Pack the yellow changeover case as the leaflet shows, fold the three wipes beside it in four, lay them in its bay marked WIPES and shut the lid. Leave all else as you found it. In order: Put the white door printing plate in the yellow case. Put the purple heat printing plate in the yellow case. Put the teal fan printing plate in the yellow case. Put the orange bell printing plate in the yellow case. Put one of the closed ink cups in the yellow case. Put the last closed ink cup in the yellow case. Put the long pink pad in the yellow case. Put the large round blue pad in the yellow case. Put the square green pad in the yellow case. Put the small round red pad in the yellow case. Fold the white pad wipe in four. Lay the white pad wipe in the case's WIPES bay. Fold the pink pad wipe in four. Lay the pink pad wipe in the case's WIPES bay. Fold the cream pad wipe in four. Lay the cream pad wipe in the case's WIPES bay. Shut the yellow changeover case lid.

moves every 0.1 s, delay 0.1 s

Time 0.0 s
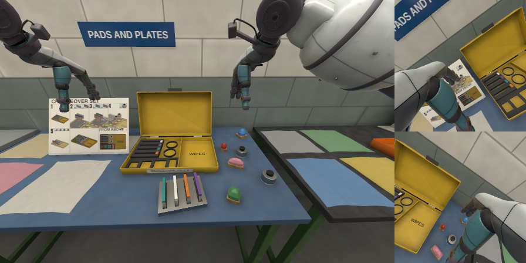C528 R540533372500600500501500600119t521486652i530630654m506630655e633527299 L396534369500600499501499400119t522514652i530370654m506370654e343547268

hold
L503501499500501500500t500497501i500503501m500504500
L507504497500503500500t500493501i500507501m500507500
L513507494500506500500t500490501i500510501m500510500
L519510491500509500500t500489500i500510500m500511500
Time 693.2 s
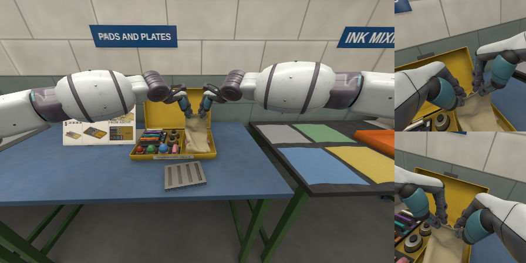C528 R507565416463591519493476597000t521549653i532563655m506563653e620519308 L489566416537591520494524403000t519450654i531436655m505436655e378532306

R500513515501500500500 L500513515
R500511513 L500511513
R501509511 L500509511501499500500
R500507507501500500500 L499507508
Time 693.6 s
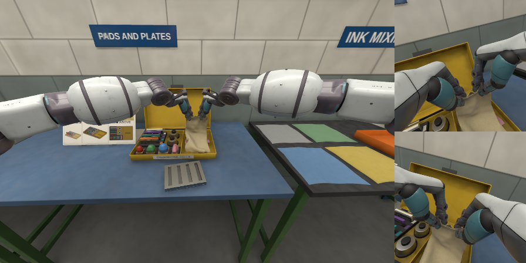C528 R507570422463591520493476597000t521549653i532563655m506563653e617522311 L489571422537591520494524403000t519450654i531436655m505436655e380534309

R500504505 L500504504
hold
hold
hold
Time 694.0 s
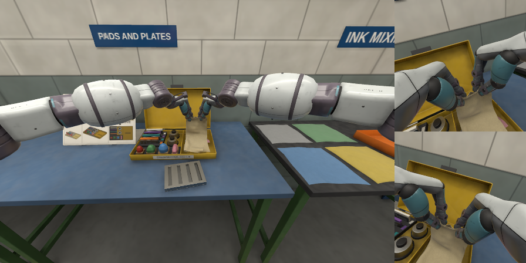C528 R507572424463591521493475597000t521549653i532563655m506563653e616524312 L489573424537591521494525403000t519450654i531436655m505436655e382535309

hold
hold
R500501499 L500501499
R501502498 L500502498
R501504495501500500500e503498498 L500504495501500500500
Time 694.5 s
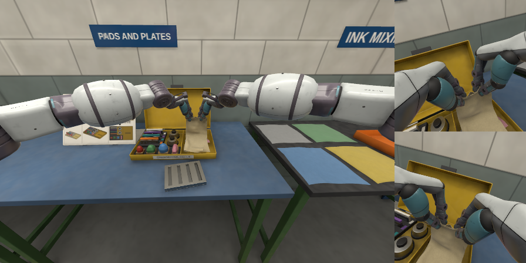C528 R507573424463591521493475596000t521549653i532563655m506563653e616524311 L489573424537591522495525403000t519450654i531436655m505436655e381536309

R500505493502500500500 L500506493502500500500
R500507490502500500500 L500508490
R500511488501500500500 L499510488502500500500
R501511488502500500500 L500510487
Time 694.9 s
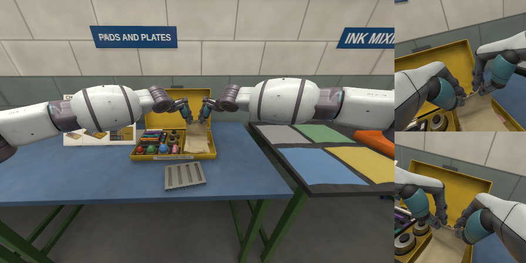C528 R507576421463590523493472596000t521549653i532563655m506563653e618526311 L489577421536590524495527404000t519450654i531436655m505436655e380538308

R501511487502500500500 L500510487502501500500
R501511486502500500500 L500511487502500500500
R500512486502500500500 L500511487502500500500
R500513487502500500500 L500512487502500500500e493507495
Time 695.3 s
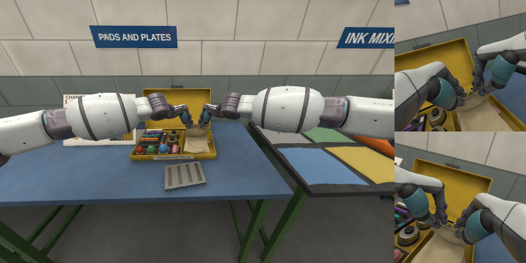C528 R508580415463589526493469595000t521549653i532563655m506563653e622530309 L489581415536589527495531405000t519450654i531436655m505436655e376541306

R500513488502500500500e508509495 L500513487503500500500e493507495
R501515487503499500500e507510496 L500514487503500500500
R501515487503499500500e508511495 L500514487503501500500
R501517487503500500500e508514495 L500515487503501500500
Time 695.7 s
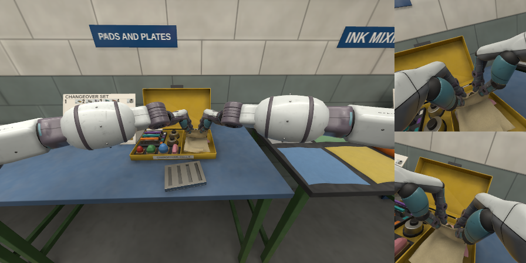C528 R508587409463588530492465593000t521549653i532563655m506563653e626535306 L489587409536588531494535407000t519450654i531436655m505436655e372546303

R500515488503500501500 L500515487503500500500
R500518487503500500500 L500517487503500500500
R500516487503500500500 L500516488503500500500
R501516488503500500500 L500515488503500500500
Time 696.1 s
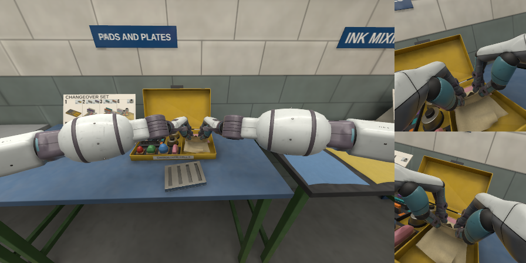C528 R508593405463587534493461592000t521549653i532563655m506563653e628541305 L490593405536587534494539408000t519450654i531436655m505436655e370551301

R500515488502500500500 L500515488502500500500
R500513490502500500500 L501513489502500500500
R500511492502500500500e504507497 L500510492502500499500
R501508494 L500507495e497504497
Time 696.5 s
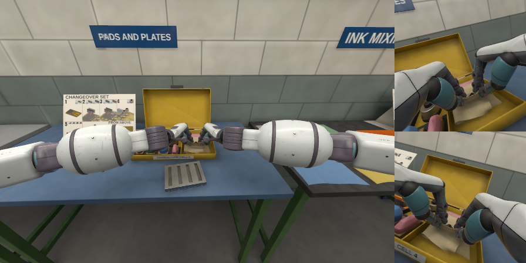C528 R508599400463585537493457590000t521549653i532563655m506563653e631548303 L490599400537585538494543410000t519450654i531436655m505436655e368558298

R500504496501500500500 L500504497501500500500
L500501499
hold
hold
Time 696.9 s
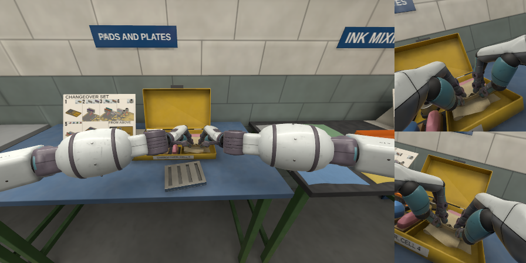C528 R508600399463585538493456590000t521549653i532563655m506563653e631548302 L490600399537585539494543410000t519450654i531436655m505436655e367558298

hold
Rt503522491i497483493m500496497 Lt505474489i497518492m501507495
Rt501508496i498499498m500504499 Lt504490495i498505497m501497498
Rt501492500i498506498m499513501 Lt503508499i500490500m500488500
Rt501486500i499516500m500514501 Lt504515500i503486500m500487500
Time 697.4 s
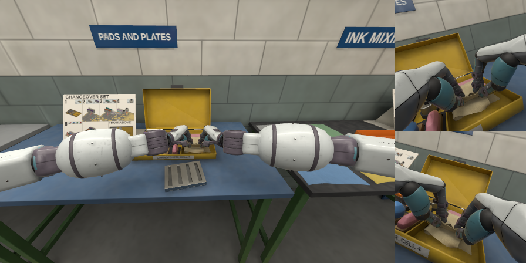C528 R508600399463585538493457590000t520549652i530565655m506566653e631548302 L490600399537585539494543410000t518450653i528434655m506434654e367558298

Rt501484502i500518501m500514502 Lt503517501i502483500m500485501
R500500500t500490501i500513501m500507501 Lt501511501i501490500m500492501
Rt500497501i500504500 Lt500503500i500497499m500497500
Ri500499499
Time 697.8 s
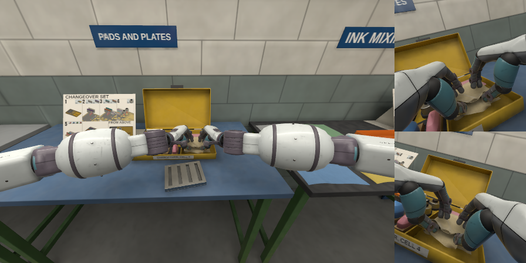C528 R508600399463585538493457590027t521534653i530582655m506581654e631548302 L490600399537585539494543410027t522466653i530418655m506419655e367558297

Rt500501500
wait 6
R500500499 L500499499
R500499498 L500499497
R500499496 L500498496
R501498494 L500498494
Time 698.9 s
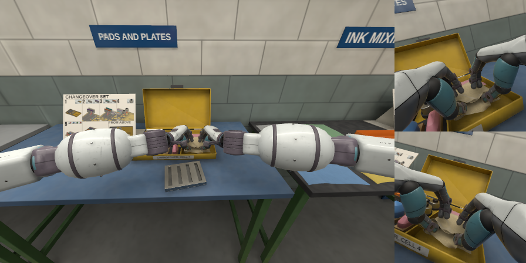C528 R508600398463585538493457590025t521535653i530581654m506581654e632548302 L490600398537585539494543410026t521465653i530419654m506419654e367558297

R501497493 L500497493
R501496492 L499496492
R500495491 L499495491
R502493491 L498493491
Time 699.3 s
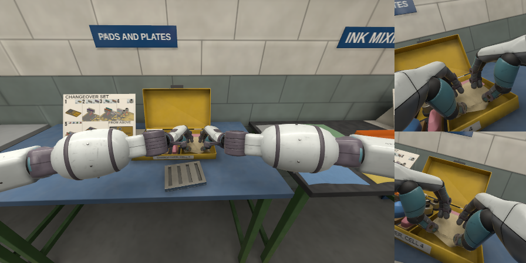C528 R508599396463585538493457590025t521535653i530581654m506581654e633548301 L490599396537585539494543410026t521465653i530419654m506419654e366558296

R503490492 L497490491
R505486492 L495487492
R506484492 L494484492e492487494
R507483491 L494482492
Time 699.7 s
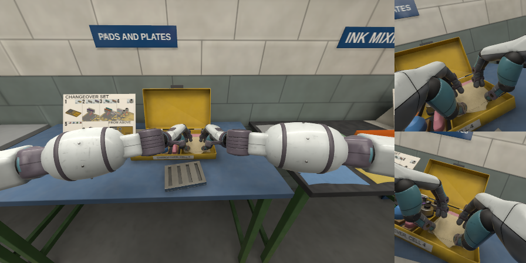C528 R510593392463585538493456590025t521535653i530581654m506581655e636546298 L488594391537585539494544410026t521465653i530419654m506419654e363555293

R508481492e510487491 L493481493
R511481491e511485489 L493479494501500501500
R514481489501499500500e514487485 L492477496502499502500
R519480489502499499500 L492475499502498503500
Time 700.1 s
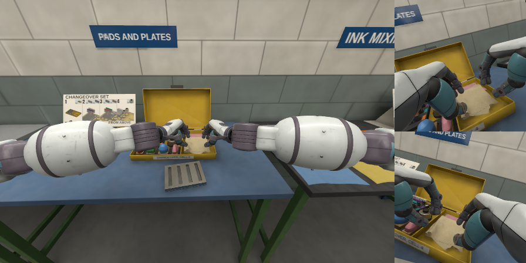C528 R514586388463585539493456590025t521535653i530581654m506581655e641541293 L485585389536584540494544411026t521465653i530419654m506419654e360550291

R522481488503500499500 L492475501503497503500
R525481487503500499500 L492473503504497504500
R526483486503499499500 L492473504505496504500e500486501
R527482487503499499500e522492471 L492472504505496504500
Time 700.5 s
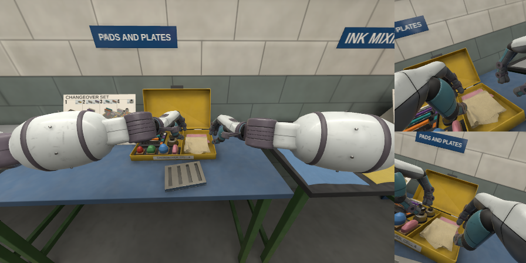C528 R524578383464583542492452587025t521535653i530581654m506581655e650539283 L481574390530584545496549413026t521465653i530419654m506419654e359545291

R527481487503499499500e520493471 L492472504505497504500
R526481486503499499500e519493470 L492471504505497505500
R526482486504500499500 L492473504504496505500
R527483486504500499500 L492473504504496504500
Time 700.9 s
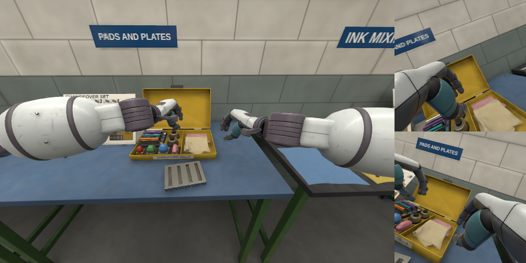C528 R534570378465582545490449585025t521535653i530581654m506581655e656536274 L478563392524582552497554416026t521465653i530419654m506419654e359540290

R527482487503499499500 L492473505505496504500
R524483488503499499500 L492475504505497504500
R520486490502500499500 L493480503504497504500
R515490493502500499500 L495485503e501490500
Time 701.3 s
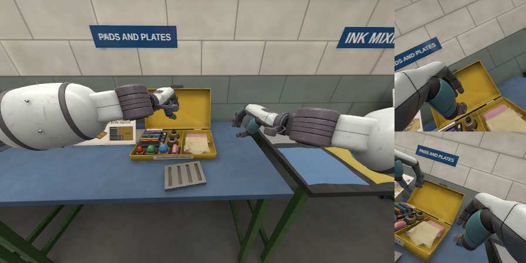C528 R545563372466580550489444582025t521535653i530581654m506581655e663536261 L474552394516580558497559420026t521465653i530419654m506419654e360536291

R509493496 L497490502502498501500
R505497498 L498495501501499501500
hold
hold
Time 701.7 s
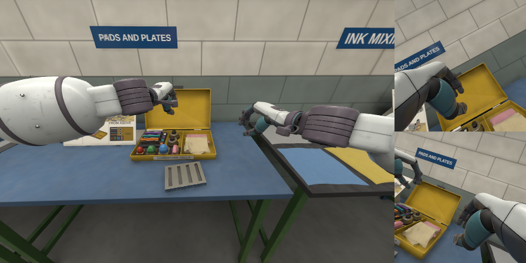C528 R549561370466579551488443581025t521535653i530581654m506581655e665536255 L472548394512578561498561421026t521465653i530419654m506419654e360534291

hold
L500499504t500504500i500496500m500496500
L500498509499499500500t500507500i500493500m500492500
L499496519498499501500t500510500i500490500m500489500
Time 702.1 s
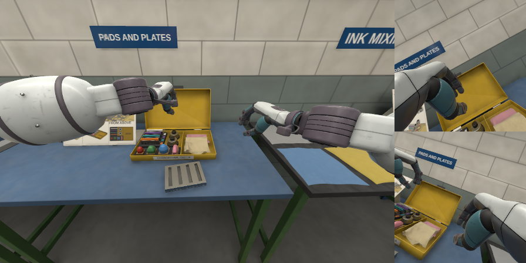C528 R549561370466579551488443581025t521535653i530581654m506581655e665536255 L472548396512579561498561421029t521467653i530417654m506417654e361534292

L499494526497499501500t500511500i500489500m500489500
L499493531497499501500t500509500i500491500m500492500e513490512
L499492533497498501500i500495500e516489514
L499491534497498501500e517490515
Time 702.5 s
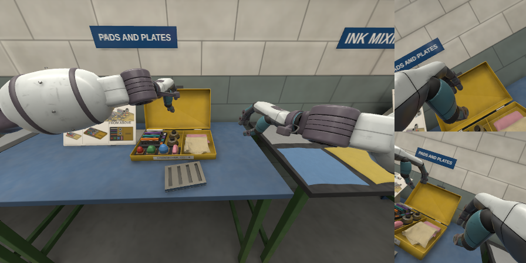C528 R549560370466579551488443581025t521535653i530581654m506581655e665536255 L471546405510581558498558419052t521478653i530406654m506406654e365531295

L498490535497498501500e518491514
L498491536497498502500e520490515
L499491536497498502500
L499492535497498501500
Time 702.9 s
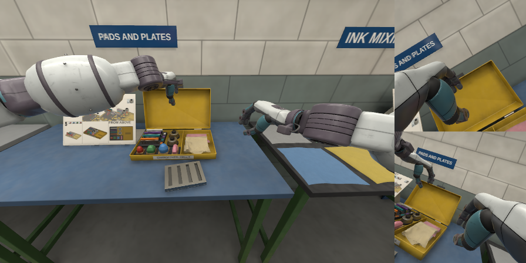C528 R549560370466579551488443581025t521535653i530581654m506581655e665536255 L471541422506585553499553415056t521480653i530404654m506404654e375526303

L498491535497498501500
L498491535498498501500e523490514
L498491535498498501500
Re501497500 L498492535497498501500
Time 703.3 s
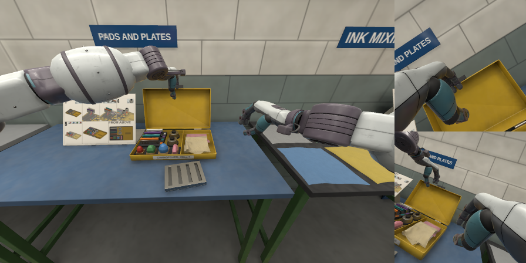C528 R549559370467579551488443581025t521535653i530581654m506581655e665536255 L470538436504587549501549413056t521480653i530404654m506404654e385522310

L499491536497498502500
L499491536497498502500
L498494536497498502500
L498494535498498501500
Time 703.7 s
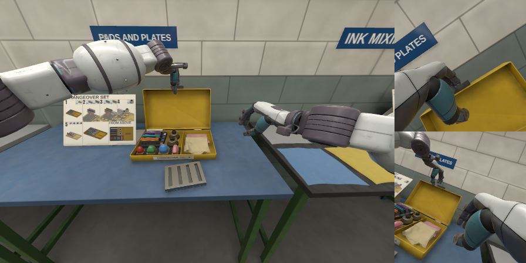C528 R549561370466579551488443581025t521535653i530581654m506581655e665536255 L469535451501590543502543410056t521480653i530404654m506404654e399520317

L499495532498498501500
L499499527498499501500
L499504522
L499508518499500501500
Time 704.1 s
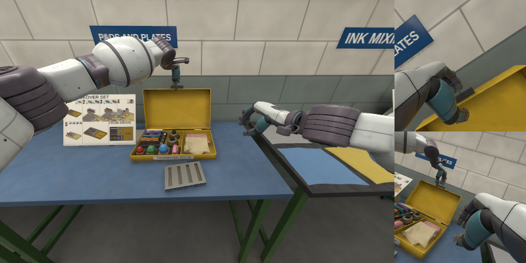C528 R549560370466579551488443581025t521535653i530581654m506581655e665536255 L468534463499592539503539408056t521480653i530404654m506404654e409519321

L499510515e517500505
L500510510499499500500e511502502
L500510504e504504502
L500509500
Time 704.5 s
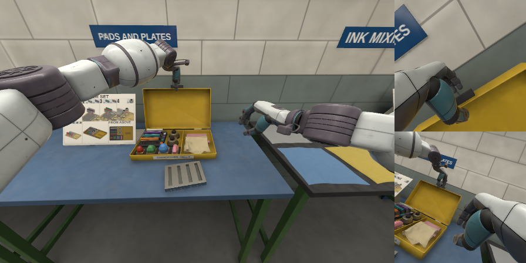C528 R549560370466579551488443581025t521535653i530581654m506581655e665536255 L468537469499593537503537407056t521480653i530404654m506404654e417520323

L499510498
L499510497
L500508498
L501506498
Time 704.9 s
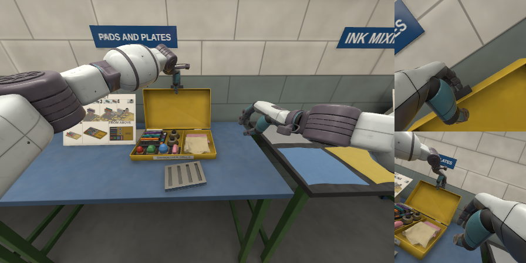C528 R549560370466579551488443581025t521535653i530581654m506581655e665536255 L468541468499593537504537407056t521480653i530404654m506404654e415522324

L501503499
L500501499
hold
hold
